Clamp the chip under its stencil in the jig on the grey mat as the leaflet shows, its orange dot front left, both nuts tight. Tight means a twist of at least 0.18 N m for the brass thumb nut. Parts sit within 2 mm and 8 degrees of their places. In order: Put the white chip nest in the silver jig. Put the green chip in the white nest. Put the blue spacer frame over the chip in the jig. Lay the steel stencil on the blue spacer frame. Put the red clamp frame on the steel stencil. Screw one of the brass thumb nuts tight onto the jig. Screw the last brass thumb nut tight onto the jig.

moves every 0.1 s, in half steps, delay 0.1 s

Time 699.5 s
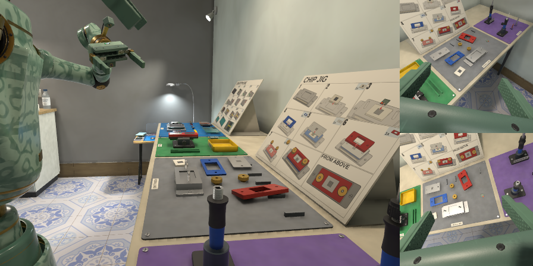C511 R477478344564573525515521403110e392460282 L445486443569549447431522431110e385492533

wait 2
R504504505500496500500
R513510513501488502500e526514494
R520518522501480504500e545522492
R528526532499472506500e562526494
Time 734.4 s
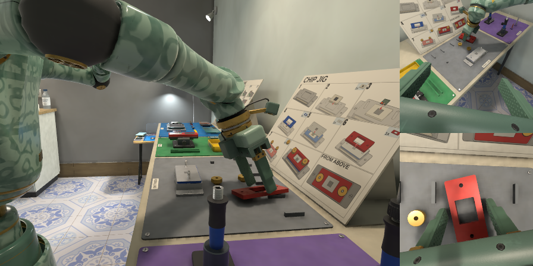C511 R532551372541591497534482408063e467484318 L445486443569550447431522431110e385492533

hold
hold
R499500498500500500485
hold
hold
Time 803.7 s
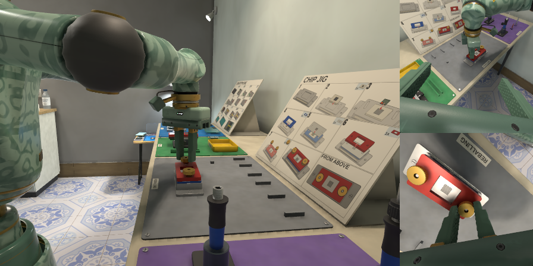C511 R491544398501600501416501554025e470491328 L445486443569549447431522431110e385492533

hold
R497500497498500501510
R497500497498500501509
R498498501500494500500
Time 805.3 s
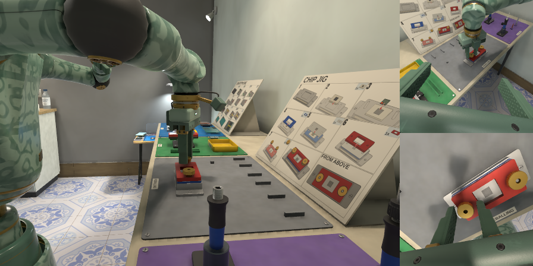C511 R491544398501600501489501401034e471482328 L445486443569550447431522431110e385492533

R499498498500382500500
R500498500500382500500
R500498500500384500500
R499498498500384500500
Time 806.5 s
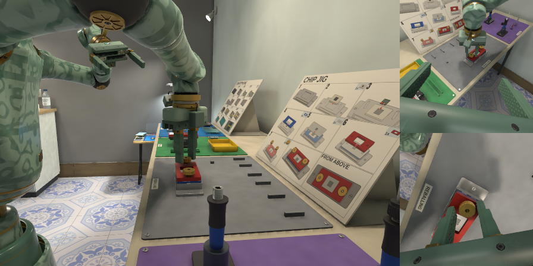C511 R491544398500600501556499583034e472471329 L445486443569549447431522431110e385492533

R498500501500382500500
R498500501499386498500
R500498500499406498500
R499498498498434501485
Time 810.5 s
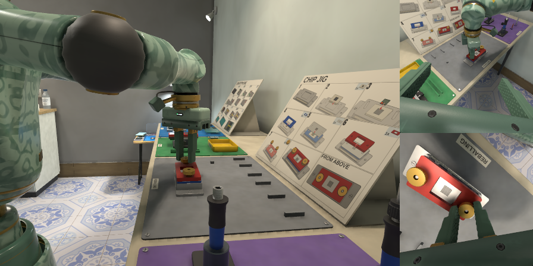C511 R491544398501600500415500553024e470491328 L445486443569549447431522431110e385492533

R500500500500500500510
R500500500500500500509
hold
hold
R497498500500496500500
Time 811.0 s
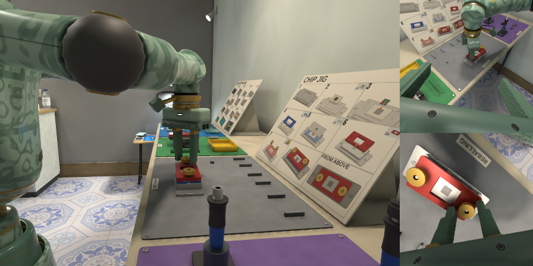C511 R491545398501600500415500553033e470491328 L445486443569550447431522431110e385492533

R497498500500476500500
R500498500500450500500
R500498500500420500500
R499500498500396500500
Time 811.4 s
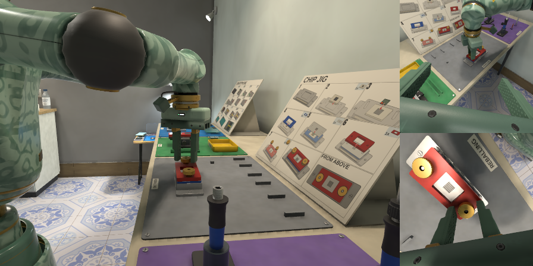C511 R491545398501600500402500519033e471489328 L445486443569549447431522431110e385492533

R500498500500386500500
R500498500500384500500
R499498498500386500500
R499498498500386500500
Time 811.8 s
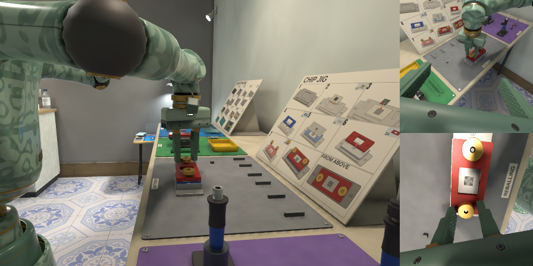C511 R491545398500600501421501438033e471485328 L445486443569549447431522431110e385492533

R500498500500384500500e503474500
R498500501500384500500
R498498501500386500500
R499498498500386500500
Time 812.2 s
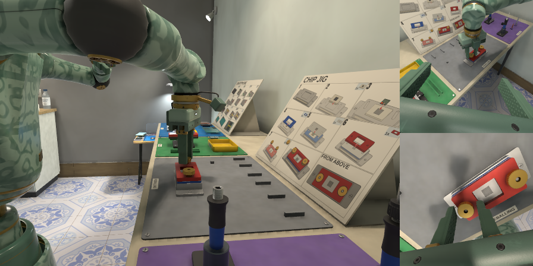C511 R491545398500600501486501401033e471481328 L445486443569549447431522431110e385492533

R499500498500384500500
R499498498500384500500
R500498500499384498500
R500498500500386500500
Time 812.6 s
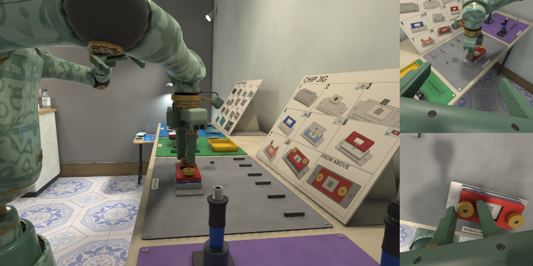C511 R491544398501600500574500433033e472477328 L445486443569549447431522431110e385492533

R500500500500386500500
R499500498500384500500
R497498500500384500500
R498498501500386500500e501478504
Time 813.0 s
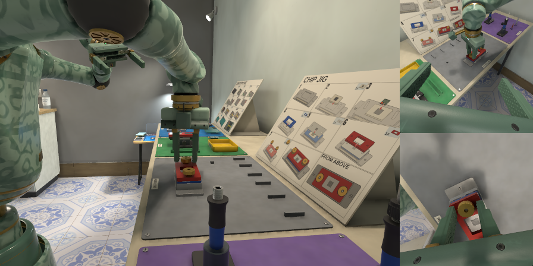C511 R491545398501600501600499502033e472475329 L445486443569549447431522431110e385492533

R500498500500386500500
R500498500500384500500
R499500498500384500500
R499500498498384501500
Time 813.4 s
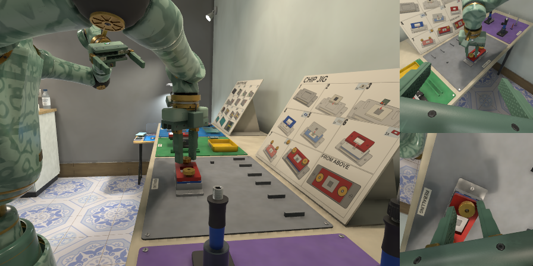C511 R491544398501600501563499578033e472471330 L445486443569549447431522431110e385492533

R500498500498386501500
R500498500500390500500
R500498500500408500500
R499500498500434500485
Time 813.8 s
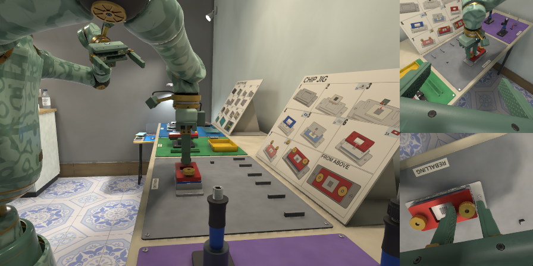C511 R491545398500600501478499598033e472468331 L445486443569549447431522431110e385492533

R497498500500464500500
hold
hold
R499498498500506500500
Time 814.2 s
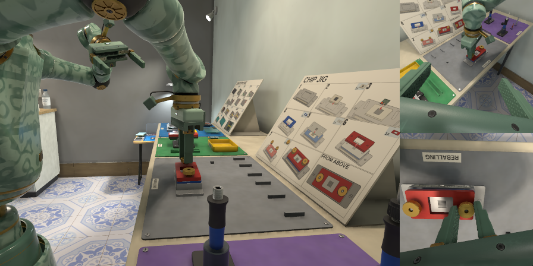C511 R491545398500600501462499593025e472468331 L445486443569550447431522431110e385492533

R499498498500524500500
R499498498500550500500
R497498497500578500500
R497498497500602500500
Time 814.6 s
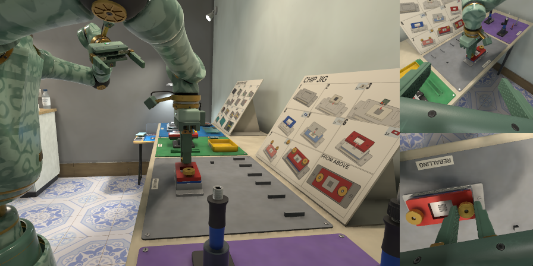C511 R491545398500600501496499600025e472469330 L445486443569550447431522431110e385492533

R497498497500612500500
R497498497500612500500e499508496
R497498497500612500500
R497498497500614500500
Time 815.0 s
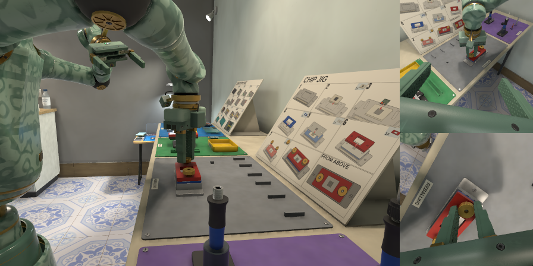C511 R491545398500600501563499577025e472471330 L445486443569549447431522431110e385492533

R497498497500614500500
R497498497500614500500
R497498497500614500500
R497498497500614500500
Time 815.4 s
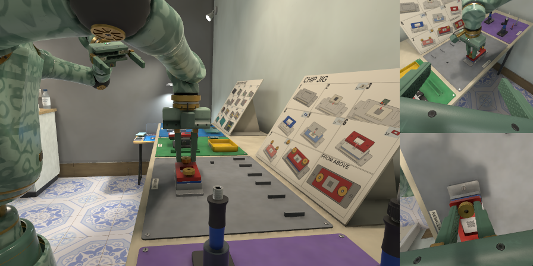C511 R491545398500600501600500494025e472475329 L445486443569550447431521431110e385492533

R497498497500612500500
R497498497500612500500e499508498
R497498497500614500500
R497498497500614500500
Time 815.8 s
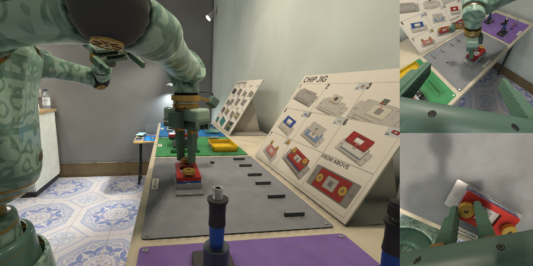C511 R491545398501600501563500422025e472477328 L445486443569549447431522431110e385492533

R497498497500614500500
R497498497500614500500
R497498497500614500500
R497498497500612500500
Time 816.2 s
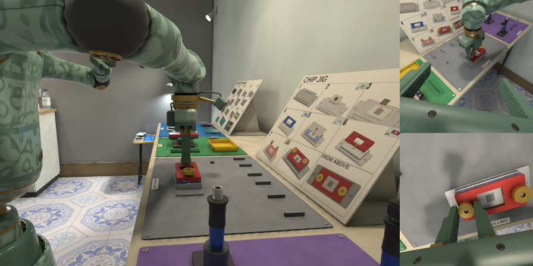C511 R491545398501600501494501400025e472480328 L445486443569550447431521431110e385492533

R497498497500614500500
R497498497500614500500
R497498497500614500500
R499498498502610499500e497512497
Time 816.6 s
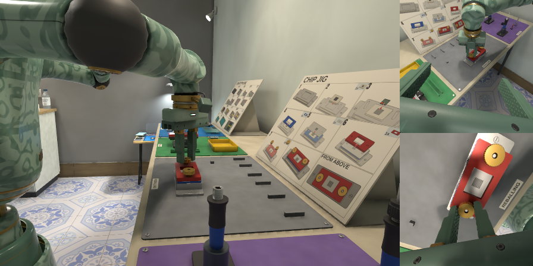C511 R491545398501600500422501438025e471484328 L445486443569550447431521431110e385492533

R499498498502590499500
R499498498500566500500
R499498498500536500500
R499498498500514500500
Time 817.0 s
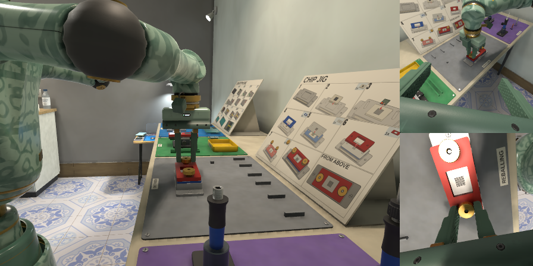C511 R491545398501600501400501493025e471487328 L445486443569550447431522431110e385492533

hold
hold
R499498498500500500510
R499498498500500500508
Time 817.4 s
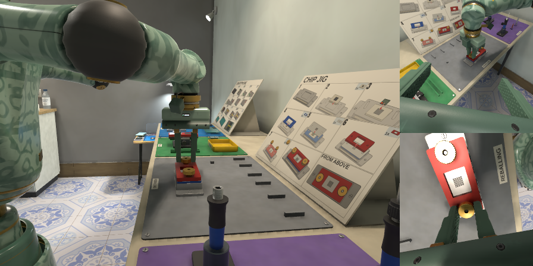C511 R491545398501600501400501494026e471487328 L445486443569549447431522431110e385492533

hold
R497498500
R497496500
R500488500
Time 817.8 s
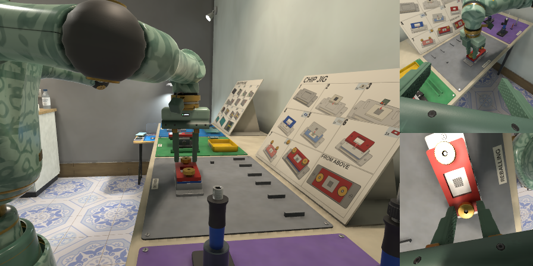C511 R491544398501600501400501494033e471487328 L445486443569550447431522431110e385492533

R500478500
R497460500499496498500
R496444498499490496540
R491434495499472486540
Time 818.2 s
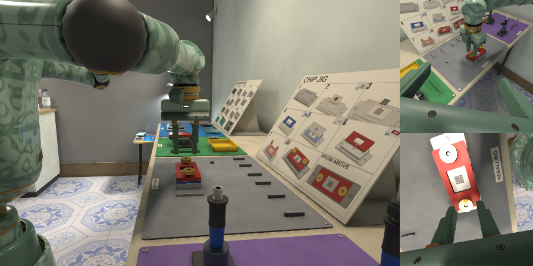C511 R491536398502600500400502491051e471483327 L445486443569549447431522431110e385492533

R484430493498454478525
R478432492500442472500
R478440492502440470500
R481456492504448476500
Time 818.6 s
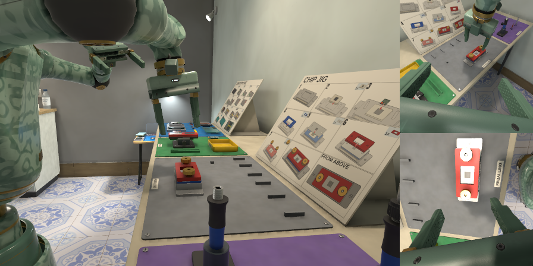C511 R487524396519598504411519458076e469477323 L445486443569549447431522431110e385492533

R488470494505464483500
R493486498504482492500
R497496500500494497500
hold
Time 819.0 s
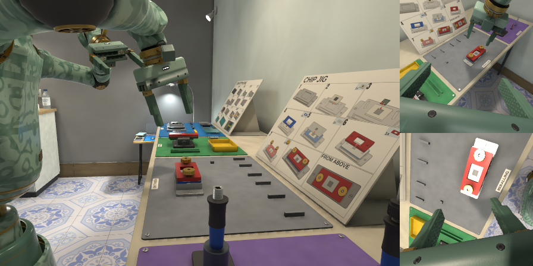C511 R485518395528595512426530440076e466475317 L445486443569549447431522431110e385492533

hold
R500500500500492503463
R503500500498480504500
R504498502498464507500
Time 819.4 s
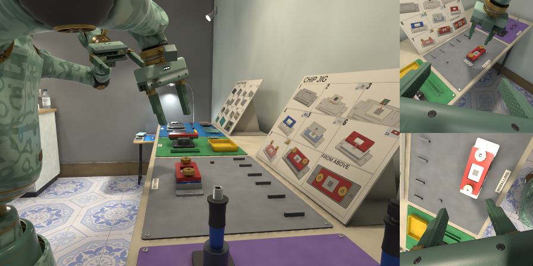C511 R485518395526596513430528434038e465475316 L445486443569549447431522431110e385492533

R505498503495448509500
R507500502490432510500
R509504505489422509500
R509514505486416508500e511488517
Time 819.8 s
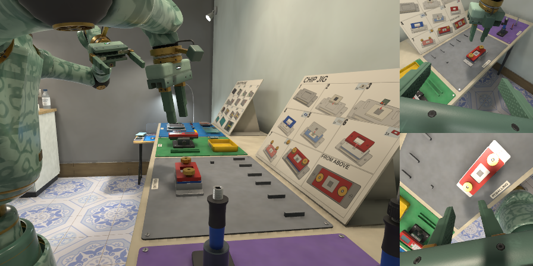C511 R487519396512598516467519407039e466474317 L445486443569549447431522431110e385492533

R511522504485412507500e514484524
R511532504485412504500e518496532
R509542505486416501500e518500532
R508550504486426498500
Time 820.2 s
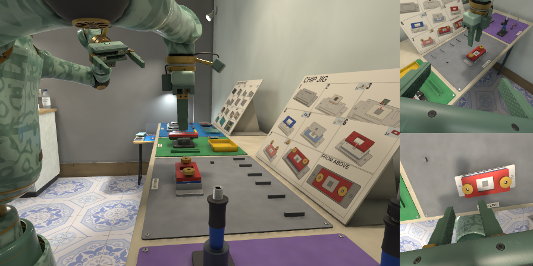C511 R490526397500600508530507405039e469473323 L445486443569550447431522431110e385492533

R507552502488440497500
R504552502492456499500
R503550500496472498500
R502544499499488498500
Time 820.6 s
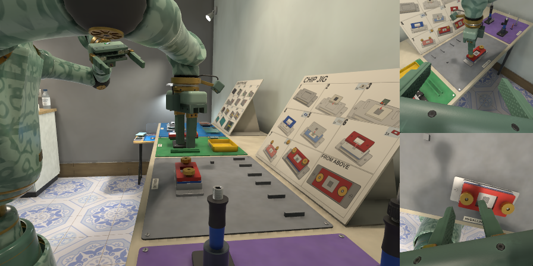C511 R491536398500600501559501420039e471474327 L445486443569550447431522431110e385492533

R500538500
R498526501
R497518500
hold
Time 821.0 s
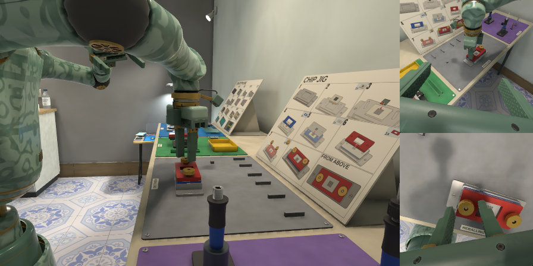C511 R491544398500600501562500421039e472478328 L445486443569550447431522431110e385492533

hold
hold
R501500502500500500480
hold
hold
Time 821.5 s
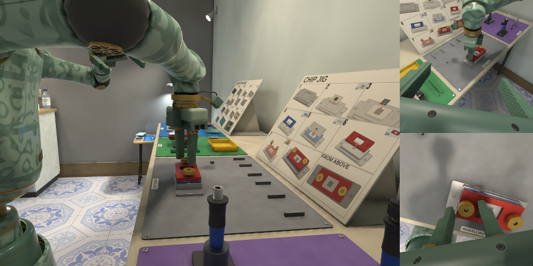C511 R491544398500600501562500421026e472478329 L445486443569550447431522431110e385492533

R500498500500504500500
R500498500500524500500
R500498500500550500500
R500498500499580498500
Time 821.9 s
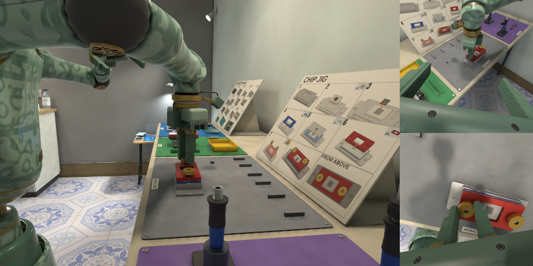C511 R491544398500600501556501417025e472479329 L445486443569550447431522431110e385492533

R499498498499602498500
R499498498502614499500
R499498498502618499500
R499500498500616500500
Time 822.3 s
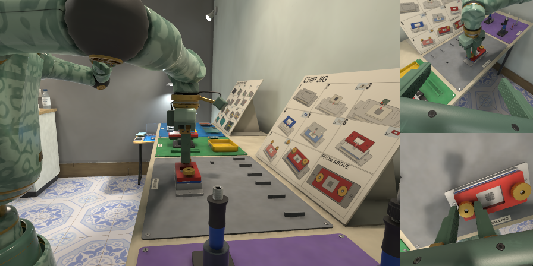C511 R491544398501600501478501403025e471483328 L445486443569549447431522431110e385492533

R499500498500618500500
R499500498500618500500e498512501
R497500500500612500500
R497500500500594500500
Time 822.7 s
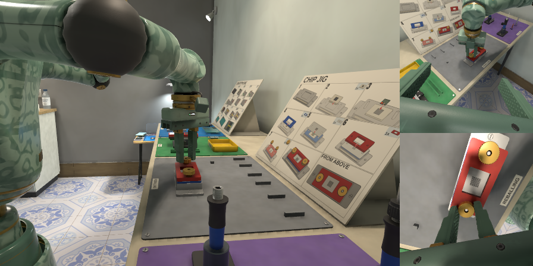C511 R491544398501600501417501445026e471486328 L445486443569549447431522431110e385492533

R497500500501568502500
R499500498501536502500
hold
hold
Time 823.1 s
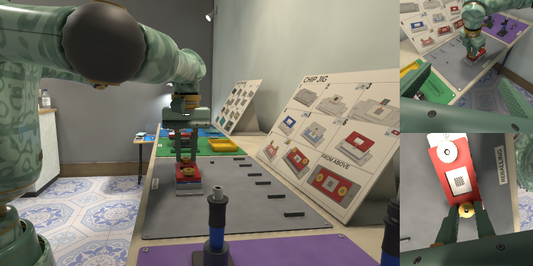C511 R491544398500600501400501493025e471488328 L445486443569550447431522431110e385492533

R499498498500502500510
R499498498500502500508
hold
hold
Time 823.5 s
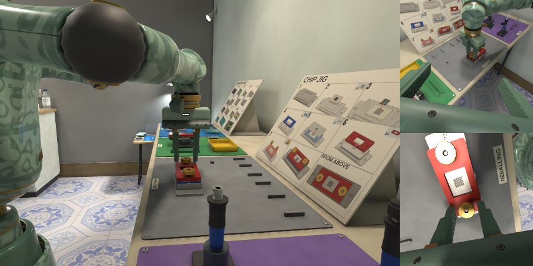C511 R491544398500600501400500494034e470488327 L445486443569550447431522431110e385492533

R498498501
R498490501
R497478500
R499460498499496498500
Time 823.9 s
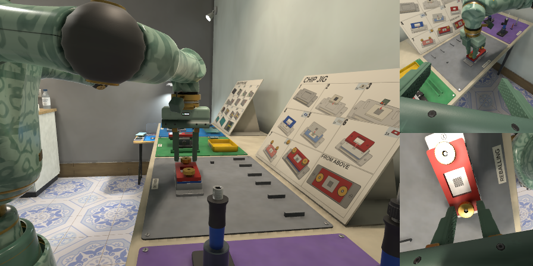C511 R491544398500600501400500495033e471488327 L445486443569550447431522431110e385492533

R496444498498490494540
R491434495499472486540
R484430493498454478521
R480432491500442472500
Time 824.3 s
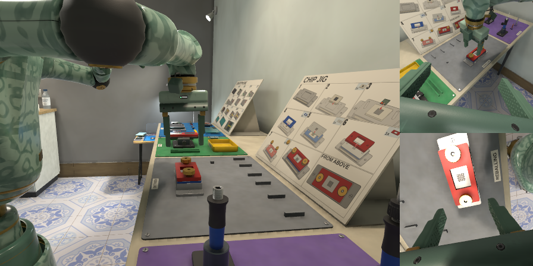C511 R490531397508600501402508479075e470480325 L445486443569549447431522431110e385492533

R478440492502440470500
R481456492504450476500
R488472494505464483500
R493486498502480490500
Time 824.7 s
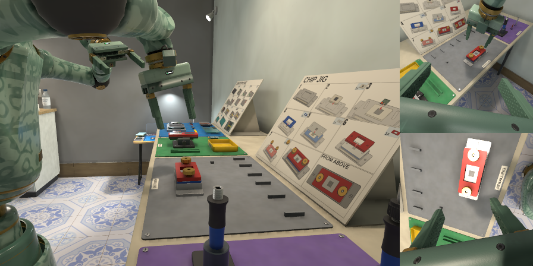C511 R486520395525597509419525447075e467476319 L444486443569549447431522431110e385492533

hold
hold
hold
hold
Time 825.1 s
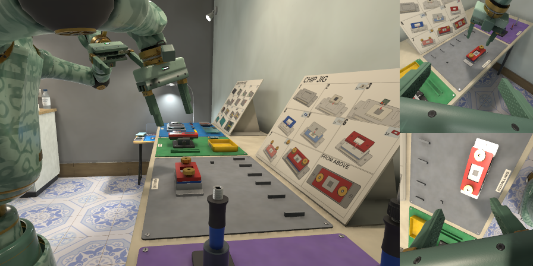C511 R485518395528595512426530440075e466475317 L445486443569550447431522431110e385492533

hold
hold
hold
hold
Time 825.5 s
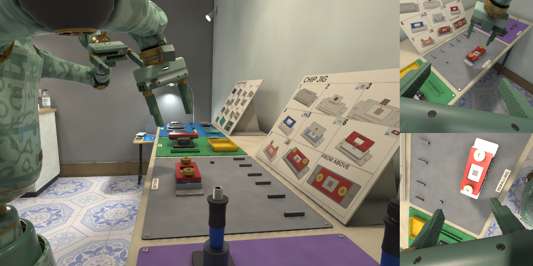C511 R485518395528595512426529440075e466475317 L445486443569549447431522431110e385492533

hold
hold
hold
hold
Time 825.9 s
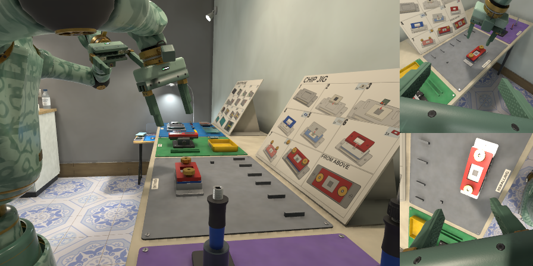C511 R485518395528595512425529440075e466475317 L445486443569550447431522431110e385492533

done
